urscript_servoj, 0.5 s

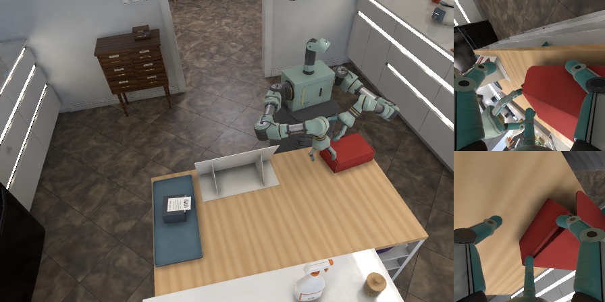R joints 95 42 -77 101 -114 113 115, 489 -162 86, 0 25 -97, 1 97 25, 101, tips 0 -58 147, 51 29 146, -51 30 146. L joints 70 26 -51 124 -118 94 160, 384 -43 103, -2 -72 -69, -13 69 -71, 123, tips 0 73 146, 59 -34 147, -59 -34 146. Torso joints 244. Base. Camera 1441 -966 1370, -67 19 -72, 35 93 -8
servoj([1.6498, 0.7302, -1.3401, 1.7681, -1.9837, 1.9739, 2.0109]) # right
rq_move(74) # right
set_thumb([0.000, -0.058, 0.147]) # right
set_index([0.051, 0.029, 0.146]) # right
set_middle([-0.051, 0.030, 0.146]) # right
servoj([1.2171, 0.4574, -0.8901, 2.1642, -2.0563, 1.6358, 2.7966]) # left
rq_move(34) # left
set_thumb([0.000, 0.073, 0.146]) # left
set_index([0.059, -0.034, 0.147]) # left
set_middle([-0.059, -0.034, 0.146]) # left
set_torso([0.244])
set_base([0.000, 0.000, 0.0000])

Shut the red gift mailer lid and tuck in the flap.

servoj([1.6411, 0.7175, -1.3684, 1.7829, -2.0163, 1.9711, 2.0261]) # right
rq_move(101) # right
set_index([0.045, 0.021, 0.148]) # right
set_middle([-0.046, 0.027, 0.148]) # right
servoj([1.4645, 0.3643, -1.0088, 1.9436, -2.0482, 1.7865, 2.7052]) # left
rq_move(38) # left
set_thumb([0.000, 0.070, 0.147]) # left
set_index([0.060, -0.034, 0.147]) # left
set_middle([-0.060, -0.034, 0.146]) # left
set_base([0.000, 0.000, 0.0001])
